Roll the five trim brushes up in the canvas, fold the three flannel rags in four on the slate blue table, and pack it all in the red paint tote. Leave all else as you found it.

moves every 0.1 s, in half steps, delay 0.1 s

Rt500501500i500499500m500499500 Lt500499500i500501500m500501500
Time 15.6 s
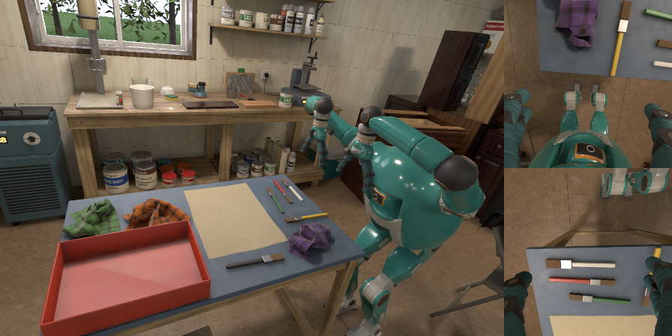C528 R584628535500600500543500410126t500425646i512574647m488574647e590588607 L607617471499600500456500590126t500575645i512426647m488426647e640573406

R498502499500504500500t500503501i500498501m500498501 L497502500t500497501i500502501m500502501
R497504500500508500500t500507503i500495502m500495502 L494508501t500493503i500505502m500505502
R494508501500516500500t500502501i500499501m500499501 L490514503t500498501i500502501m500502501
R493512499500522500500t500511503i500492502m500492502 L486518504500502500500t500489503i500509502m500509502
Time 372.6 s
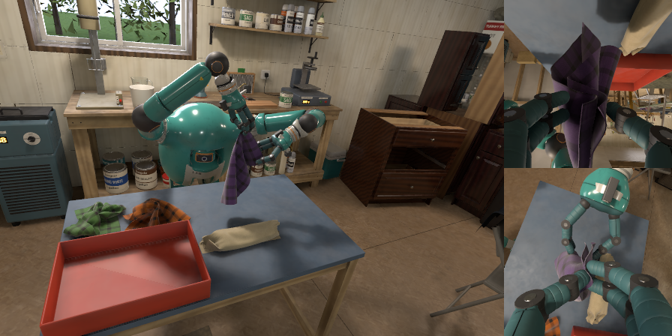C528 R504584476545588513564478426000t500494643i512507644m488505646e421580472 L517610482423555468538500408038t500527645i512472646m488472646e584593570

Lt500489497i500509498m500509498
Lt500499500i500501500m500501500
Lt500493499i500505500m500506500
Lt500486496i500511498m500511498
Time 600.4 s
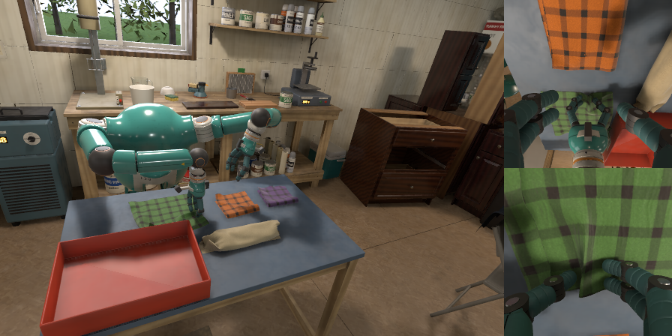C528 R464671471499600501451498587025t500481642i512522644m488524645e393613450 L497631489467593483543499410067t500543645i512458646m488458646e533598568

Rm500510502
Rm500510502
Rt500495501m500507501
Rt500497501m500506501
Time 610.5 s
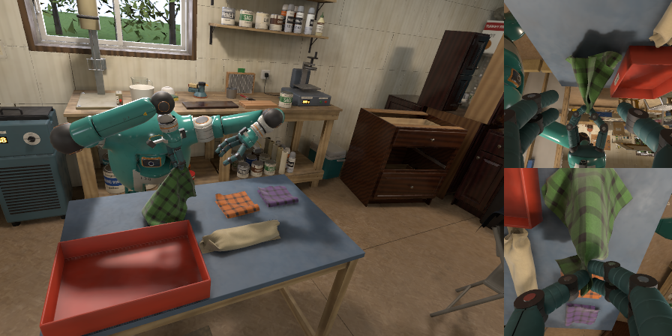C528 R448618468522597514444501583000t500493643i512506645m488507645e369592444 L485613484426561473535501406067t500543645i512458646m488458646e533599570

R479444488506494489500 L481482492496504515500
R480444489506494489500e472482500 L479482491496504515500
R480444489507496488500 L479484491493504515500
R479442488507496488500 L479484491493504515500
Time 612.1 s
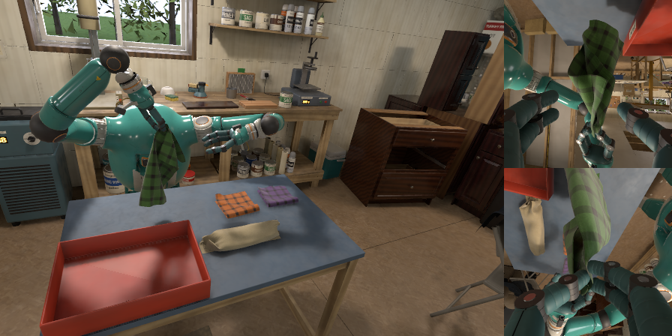C528 R436584462541586529436505577000t500493643i512506645m488508645e359585444 L472602478410534474527499404067t500543645i512458646m488458646e534602564

hold
hold
hold
hold
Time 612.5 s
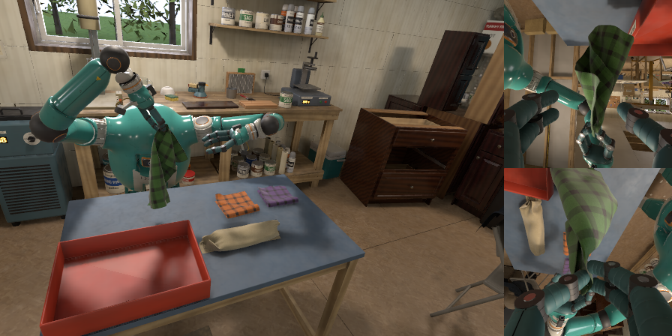C528 R436584462541586529436505577000t500493643i512506645m488508645e359585444 L472602478410534474527499404067t500543645i512458646m488458646e534602564

hold
hold
hold
hold
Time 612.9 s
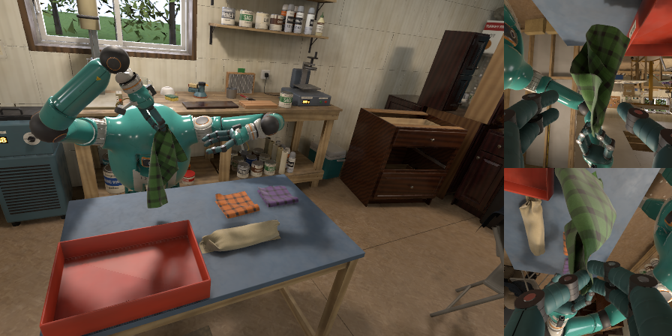C528 R436584462541586529436505577000t500493643i512506645m488508645e359585444 L472602478410534474527499404067t500543645i512458646m488458646e534602564

hold
hold
hold
hold
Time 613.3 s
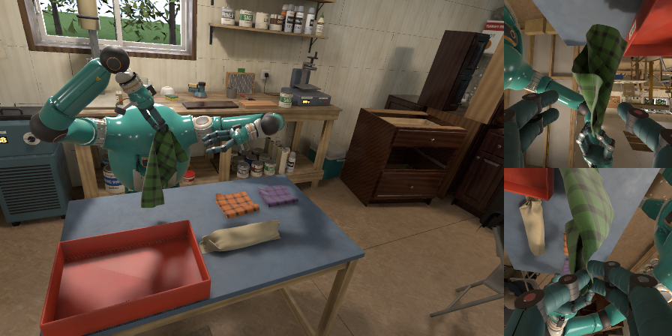C528 R436584462541586529436505577000t500493643i512506645m488508645e359585444 L472602478410534474527499404067t500543645i512458646m488458646e534602564

hold
hold
hold
hold
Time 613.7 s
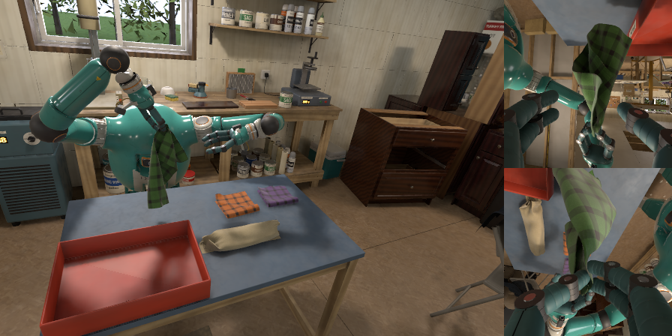C528 R436584462541586529436505577000t500493643i512506645m488508645e359585444 L472602478410534474527499404067t500543645i512458646m488458646e534602564

hold
hold
hold
hold
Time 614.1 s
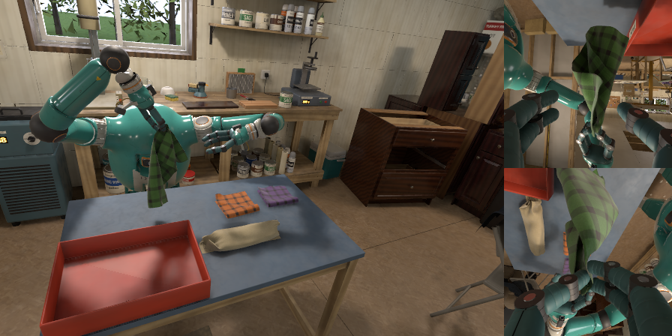C528 R436584462541586529436505577000t500493643i512506645m488508645e359585444 L472602478410534474527499404067t500543645i512458646m488458646e534602564

hold
hold
R499500502495502496500e484498500
R498500503491504493500
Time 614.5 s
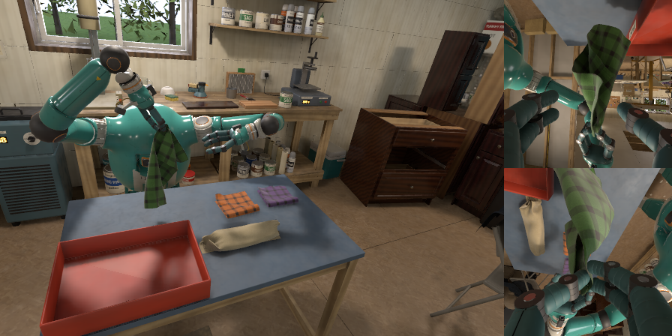C528 R436584462541586528436505577000t500493643i512506645m488508645e358585444 L472602478410534474527499404067t500543645i512458646m488458646e534602564

R496498505483506489500
R498496506480506487500
R498496506478506485500
R496498505480508484500
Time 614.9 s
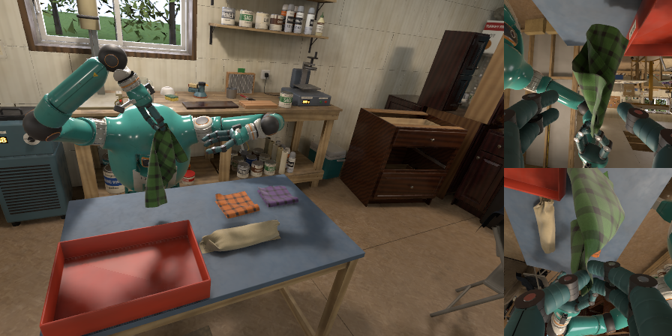C528 R436584463550585516440521578000t500493643i512506645m488508645e353584444 L472602478410534474527499404067t500543645i512458646m488458646e534602564

R496498505480508484500
R496498505478508485500
R497498508478506485500
R497498508478506485500e471492505
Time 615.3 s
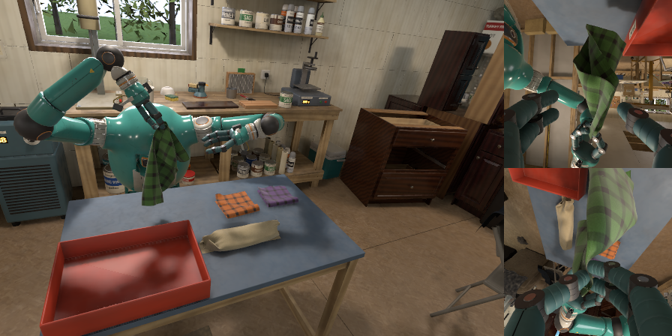C528 R435583464560580499448540576000t500494643i512507645m488508645e347584444 L472602478410534474527499404067t500543645i512458646m488458646e534602564

R498498506480508487500e473494505
R498498506478508485500 Le499494502
R498498506478506485500
R496498505478506485500
